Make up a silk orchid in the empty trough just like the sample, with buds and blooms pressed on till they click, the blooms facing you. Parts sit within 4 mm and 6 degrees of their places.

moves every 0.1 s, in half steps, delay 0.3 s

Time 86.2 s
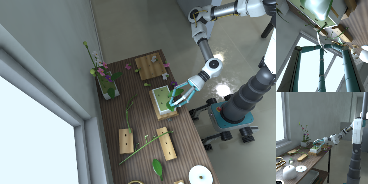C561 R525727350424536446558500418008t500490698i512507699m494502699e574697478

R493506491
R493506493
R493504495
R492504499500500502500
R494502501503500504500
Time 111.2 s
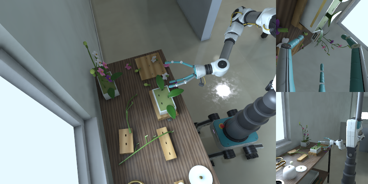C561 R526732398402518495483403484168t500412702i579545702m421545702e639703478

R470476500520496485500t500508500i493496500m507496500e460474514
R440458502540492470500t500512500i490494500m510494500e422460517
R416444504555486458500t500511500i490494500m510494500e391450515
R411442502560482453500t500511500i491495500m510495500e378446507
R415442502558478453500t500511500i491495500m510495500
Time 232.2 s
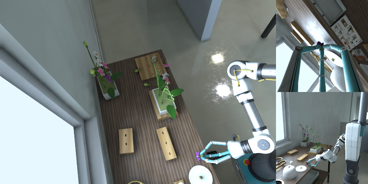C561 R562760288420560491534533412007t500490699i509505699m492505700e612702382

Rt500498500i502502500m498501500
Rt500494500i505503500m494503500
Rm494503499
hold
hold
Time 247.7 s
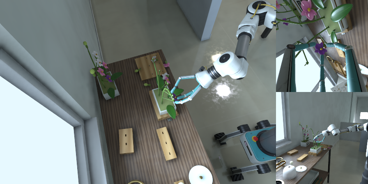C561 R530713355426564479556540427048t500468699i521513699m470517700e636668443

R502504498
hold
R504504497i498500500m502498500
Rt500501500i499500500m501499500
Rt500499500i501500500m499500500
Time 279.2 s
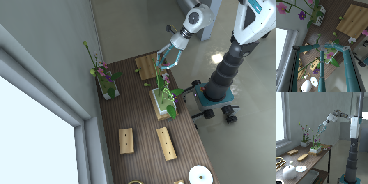C561 R511696395447583484581556520022t500482700i515509699m485508699e525625494

hold
R504498497
hold
hold
hold
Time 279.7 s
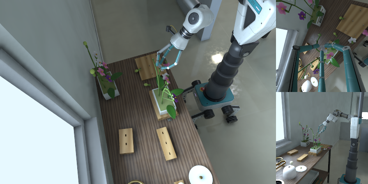C561 R511696395447583484581556520022t500482700i515509699m485508699e525625494

hold
R502500498
R504504499
R504506499
R504506499
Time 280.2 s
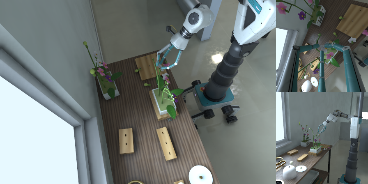C561 R511696395447583484581556520022t500482700i515509699m485508699e525625493

R502506498
R504504497
R504504497
R504504497500500502500
R504504497
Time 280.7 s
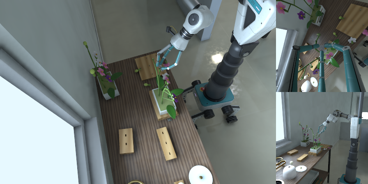C561 R511697395447583484581556520022t500482700i515509699m485508699e524625493

R504506497
R504506497t500502499i499500500
R504508497
hold
R502508500t500504499
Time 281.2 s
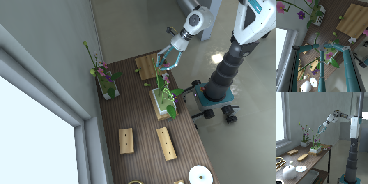C561 R512698395446582484580557520023t500481700i516508699m485508699e524626493

R502510500t500506498i495498499m504498499
R502512498t500509497i491495497m508495497
R504512497502500498500
R504512497t500509498
R504514497m503499500
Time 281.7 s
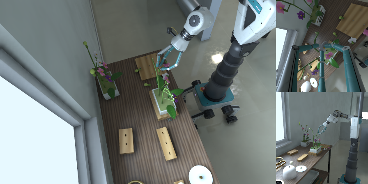C561 R512699395445582483580557519023t500479700i514508699m486508699e524627493

R504514497502500498500i498499500
R504516497
R504518497504500497500t500511497i498499500m502499500
Rt500512497i496498499m503498499
R502520498505500495500t500513497i495498499m504498499
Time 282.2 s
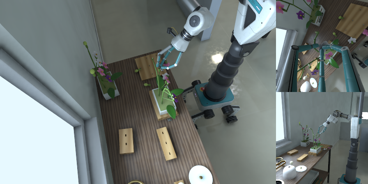C561 R512699395446582484580557519011t500479699i507504696m494504696e524627493

R502520500505500493500t500515496i494498498m505497498
R502522502505500493500t500515496i495498499m505498499
R504522499505498493500t500514496m503499499
R504522499505498493500
R504524497505498493500t500516496i494498499m505498499
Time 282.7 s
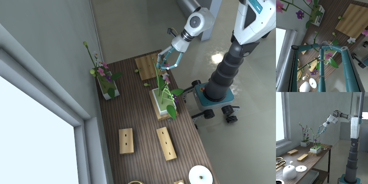C561 R513700395446583485580556520010t500478700i506502695m495502695e524627492

R504526499505500493500t500519494i491496497m509496497
R504526499505500493500t500520494i490496497
hold
R504526497t500520495
R504526497503500493500
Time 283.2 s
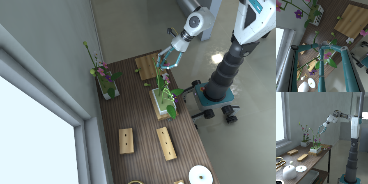C561 R513700396447584486581554522009t500477699i505501695m496501695e524627491

hold
hold
R502526500
hold
Rt500519495i493498498m507498498
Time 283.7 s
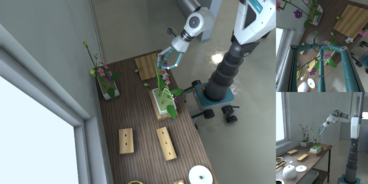C561 R513700396448584487581554522008t500477699i504501695m496501694e524626491

R500522498t500513497i500502501m500502501
R498516498501500496500t500504500i511508504m489508504
R495508495498500498500t500499500i516511505m484511505
R497500494494500499500i517512505m482512505
R503486495t500501500i515510504m484509504
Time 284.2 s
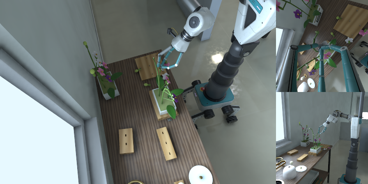C561 R514700396448584487582553522008t500477699i505501695m496501694e524626491

R514474502i505503501m488506503
R529464508t500504499i494496499m503498500
R538462511t500511496i481489494m519489494
R538468509t500518493i472484489m531482489
R529476506t500497501i505503501m497501501
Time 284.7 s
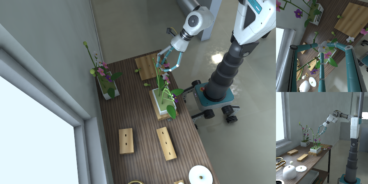C561 R513699395449584485582554520041t500476700i524514700m476514700e524626493

Rm486508505
hold
R504496499
Rm499501500
hold
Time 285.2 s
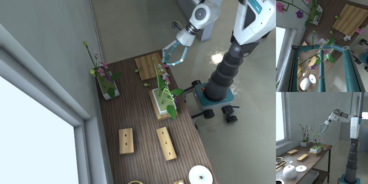C561 R519693397449584485582554520023t500480698i515509698m485508698e525622493

R502500500i499499500m502499500
R492518531t500504500i496498500m504498500
R480542574502500498500
R471562609501502496500i497498500m503498500
R467570626501502494500t500506498i491495497m510494497
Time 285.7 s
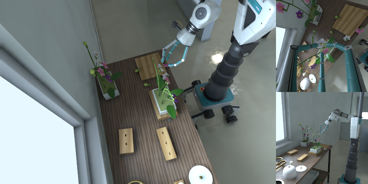C561 R519693398449584485582554520033t500477699i520512699m480512699e525622494

R466572628501502494500t500500501i500500501m501500500
R467572624501502494500t500505499i493496498m507496498
R475558596t500498502i504502502m495503502e538602614
R485540567e534646584
R490528544t500497501e534680554
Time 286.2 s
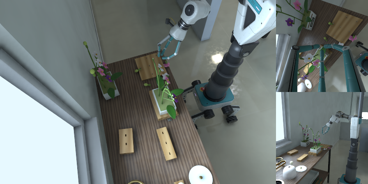C561 R513705418451586486584551520016t500484698i512507698m489506698e528631517

R491520536502502500500e537670535
R493520533502504500500e540642527
R495518533e542612524
R495518533e542584526
R494518531502502500500e540566527
